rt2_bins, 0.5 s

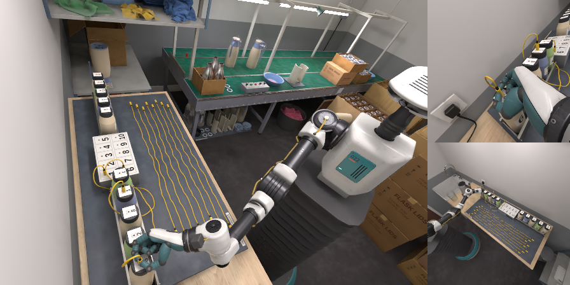R 785 -289 207, 86 1 -52, 5 -100 7, 0, tips 18 36 106, 18 56 108, 6 45 63, -10 43 56, -22 42 51. Base. Camera 874 -113 870, -62 -39 -68, -68 71 21

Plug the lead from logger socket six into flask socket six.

0 115 128 133 128 128 129 224 127 120 130 127 138 129 128 128 133 128 127 132 128 127 132 128 128 128
